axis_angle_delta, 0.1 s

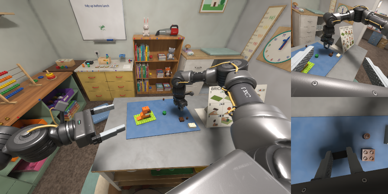R 518 -501 852, 0 -31 -95, -100 4 -1, 31. L 379 -22 1133, 14 -98 -13, -99 -15 7, 110. Base. Camera 129 -34 1413, 71 -30 -64, -39 -92 0

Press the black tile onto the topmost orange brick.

right position: 1.3 5.3 2.2; rotation: -0.07 0.97 -0.23 0.3; gripper: 1.9
left position: 0.0 0.1 0.0
base: 0.0 0.0 0.0
